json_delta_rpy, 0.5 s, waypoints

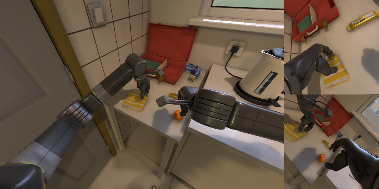R 455 -58 983, 24 2 -97, 97 5 24, 49, tips 15 15 124, 24 79 125, 6 79 125, -10 40 66, -21 39 60. L 588 126 887, -26 3 -97, -96 12 26, 40, tips 15 -19 125, 24 -74 126, 6 -74 125, -10 -40 66, -22 -39 59. Base. Head 13 38. Camera 120 20 1338, 71 18 -68, 23 -97 -2

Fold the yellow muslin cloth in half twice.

{"right": {"position": {"x": 0.0, "y": 0.6, "z": 0.0}, "grip": 0.52, "thumb": {"thumb_x": 0.1, "thumb_y": -0.2, "thumb_z": 0.0}, "index": {"index_x": 0.0, "index_y": -0.6, "index_z": 0.0}, "middle": {"middle_x": 0.0, "middle_y": -0.7, "middle_z": -0.1}, "ring": {"ring_x": 0.4, "ring_y": -0.1, "ring_z": -0.2}, "little": {"little_x": 0.4, "little_y": -0.4, "little_z": -0.2}}, "left": {"position": {"x": -8.7, "y": 2.1, "z": -6.0}, "thumb": {"thumb_x": 0.1, "thumb_y": 0.1, "thumb_z": 0.0}, "index": {"index_x": 0.0, "index_y": -0.1, "index_z": 0.0}, "middle": {"middle_x": 0.0, "middle_y": 0.3, "middle_z": 0.0}, "ring": {"ring_x": -0.5, "ring_y": 0.4, "ring_z": -0.1}, "little": {"little_x": 0.4, "little_y": 0.5, "little_z": 0.0}}, "base": {"forward": -0.4, "left": 0.6, "turn_left": 0.0}, "head": {"pan": -0.1, "tilt": 0.2}}
